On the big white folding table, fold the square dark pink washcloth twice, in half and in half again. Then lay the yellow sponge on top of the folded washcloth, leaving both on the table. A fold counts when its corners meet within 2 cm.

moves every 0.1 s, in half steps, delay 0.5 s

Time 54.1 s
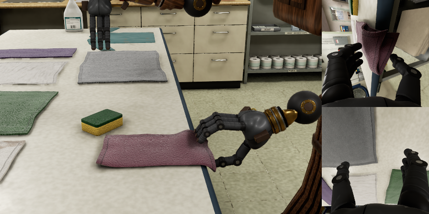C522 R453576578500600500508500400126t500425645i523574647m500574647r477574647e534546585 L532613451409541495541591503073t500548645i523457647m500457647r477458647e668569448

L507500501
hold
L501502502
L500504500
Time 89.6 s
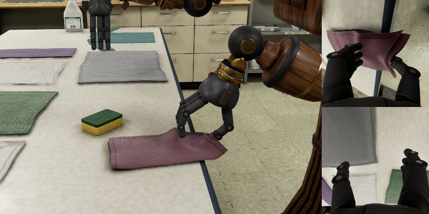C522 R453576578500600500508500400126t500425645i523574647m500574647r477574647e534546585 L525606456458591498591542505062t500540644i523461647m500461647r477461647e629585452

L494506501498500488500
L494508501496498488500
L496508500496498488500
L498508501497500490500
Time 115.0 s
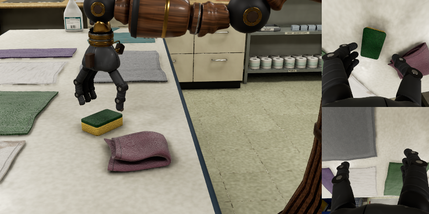C522 R453556578500600500508500400126t500425645i523574647m500574647r477574647e534526585 L466594481497600502585504447083t500551645i523450646m500450647r477450647e554539480

hold
L500498496503504501500
L500500491504512503500
L501500484507520505500
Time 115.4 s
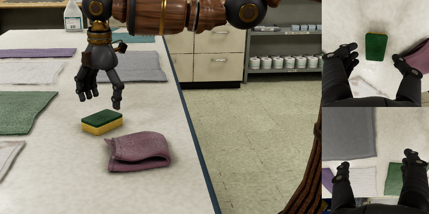C522 R453556578500600500508500400126t500425645i523574647m500574647r477574647e534526585 L465594484497600503577504436083t500551645i523450646m500450647r477450647e553537481

L501502479510526506500
L500502478512530505500
L500502478513534507500
L499502476513534507500
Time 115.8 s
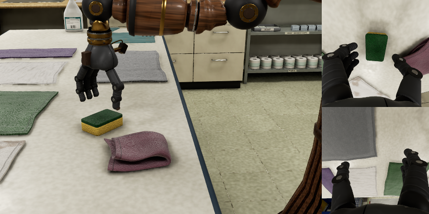C522 R453556578500600500508500400126t500425645i523574647m500574647r477574647e534526585 L465594484497600504576504435083t500551645i523450646m500450647r477450647e553537481

L500504478513532507500
L500502478513532507500
L501502475513534507500
L499502476513534507500
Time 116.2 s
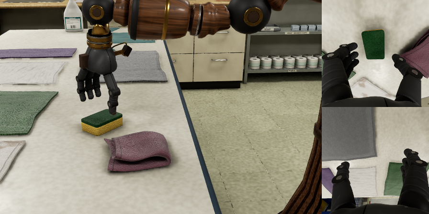C522 R453556578500600500508500400126t500425645i523574647m500574647r477574647e534526585 L465595480495599511563512423083t500551645i523450646m500450647r477450647e554539476

L500506478512532505500
L498510479512530505500
L498516479512528505500
L499530480507520505500
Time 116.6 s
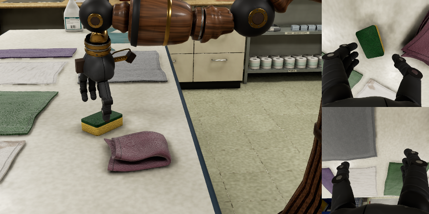C522 R453556578500600500508500400126t500425645i523574647m500574647r477574647e534526585 L465595476493597522540523411083t500551645i523450646m500450647r477450647e554539469

L503542487504510503500
L510534497
L515518503500502500500
L520506508
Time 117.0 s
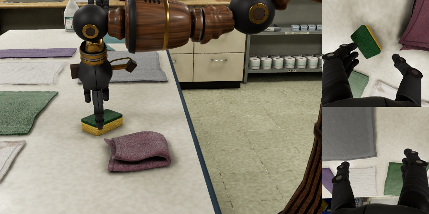C522 R453556578500600500508500400126t500425645i523574647m500574647r477574647e534526585 L464597471496595532516532407083t500551645i523450646m500450647r477450647e552536463

L521500510
L522500509
L520500508
L512500505
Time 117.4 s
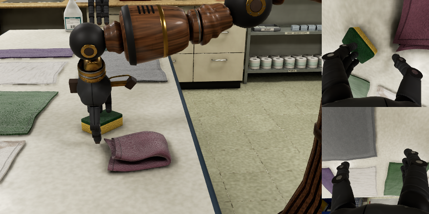C522 R453556578500600500508500400126t500425645i523574647m500574647r477574647e534526585 L465604468497593536506537407083t500551645i523450646m500450647r477450647e550533460

hold
L500498500
hold
hold
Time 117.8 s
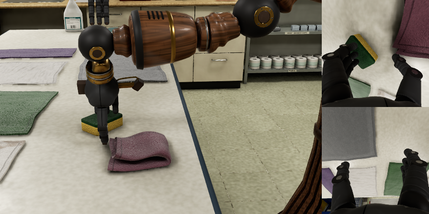C522 R453556578500600500508500400126t500425645i523574647m500574647r477574647e534526585 L469605470497593536506536407083t500551645i523450646m500450647r477450647e555539461

hold
L496484500
L490468503500498500500
L488462508496490497500
L489466514494482497500
L490474519491474496500
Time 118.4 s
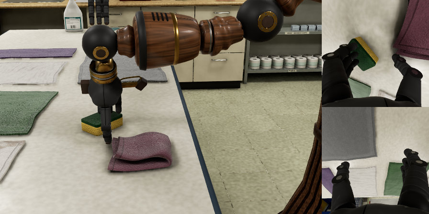C522 R453556578500600500508500400126t500425645i523574647m500574647r477574647e534526585 L471605471498593536506536407083t500551645i523450646m500450647r477450647e557541461

L494486519488470495500
L496492518488470495500
L497494520488470495500
L497496520487468493500
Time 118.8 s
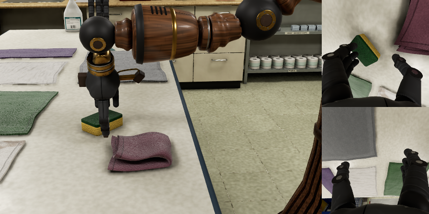C522 R453556578500600500508500400126t500425645i523574647m500574647r477574647e534526585 L469600471497594535509535407083t500551645i523450646m500450647r477450647e556540462

L495496521487468493500
L495494521488470495500
L497494520490470494500
L497494520490470494500
